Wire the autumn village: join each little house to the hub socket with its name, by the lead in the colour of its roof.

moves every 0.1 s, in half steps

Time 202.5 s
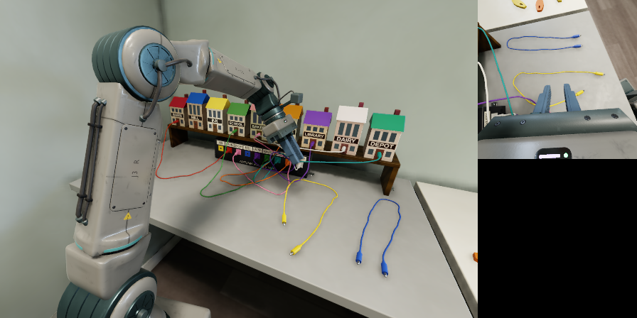C525 R542569388549580465441500419024e460505339

R526516453499538498500
R526516453500538500500
R526518453498538501500
R526518453497538500500
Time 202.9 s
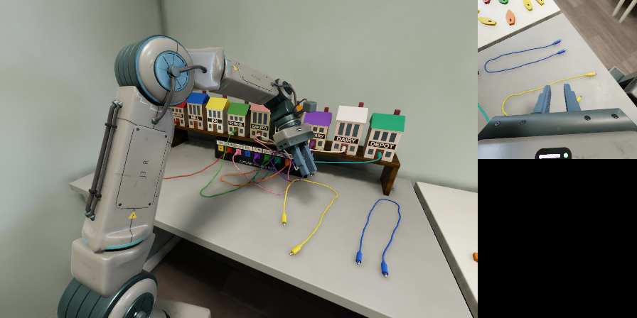C525 R547572378536580452420500440024e465508344

R527520455499538498500e533516516
R525520456500538500500
R527520455500538500500
R526522457497536500500
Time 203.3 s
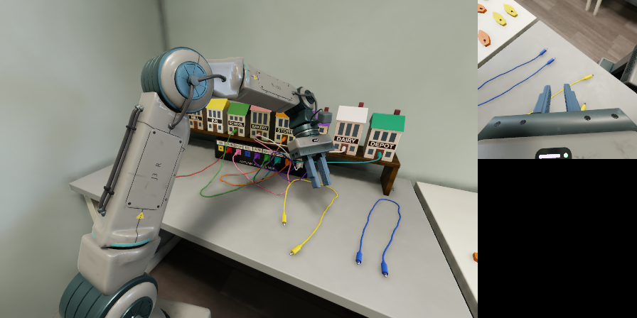C525 R553577368521579443406500465024e472512347

R526522457497536500500
R526524457499538498500
R525524456500538500500
R526524457500538500500
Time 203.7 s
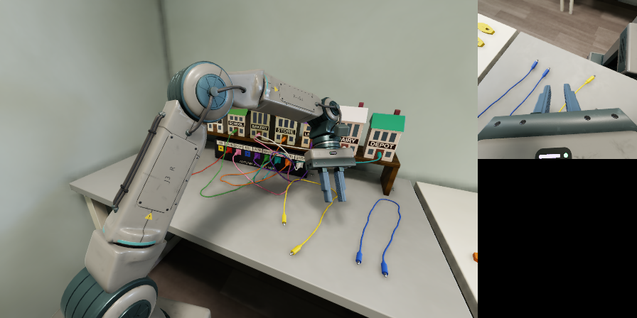C525 R559582359504579438400499493024e481517351

R526526457497538500500
R526528460497536500500
R526528460500536500500
R525528458500538500500
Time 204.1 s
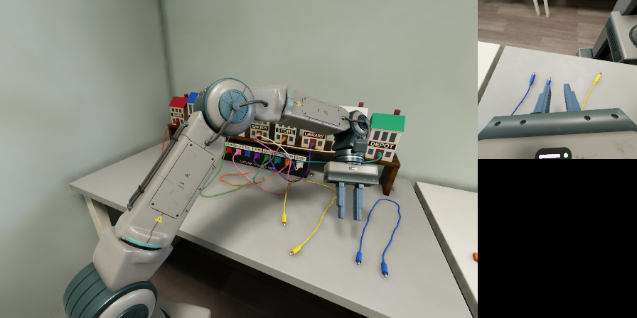C525 R564588350487578439402500521024e491524353

R526532460498538501500
R524534464498538501500
R522536468500536500500
R514532478500530500500
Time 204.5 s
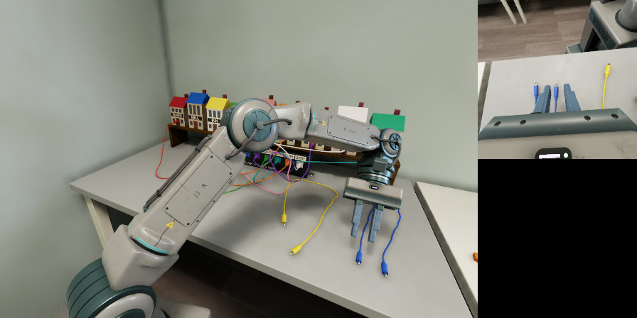C525 R569596342470577444412499547024e503532353

R508526487500524500500
R502516496
R502504499500504500500
R498500501
